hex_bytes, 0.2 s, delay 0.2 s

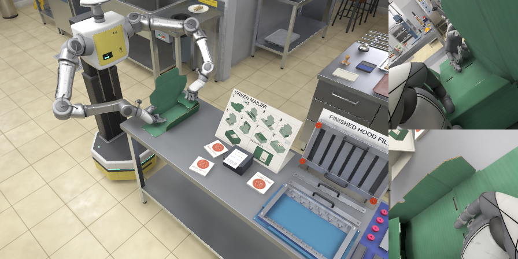R -210 1200 1446, 61 21 77, 50 65 -58, 60, tips 10 -2 134, 16 100 135, 7 47 80, -11 43 71. L -25 1183 1539, -12 98 -13, 69 18 70, 10, tips 16 -29 122, 20 -62 115, 7 -47 76, -11 -44 67. Base. Camera 1245, 0 68 73, 100 1 0

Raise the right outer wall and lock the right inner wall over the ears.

7FE7FE7FA8008008005927F880C80A7F380B7FB80080080080080080080B82181A728806802F2E800800800800800800800800800800800800800800800
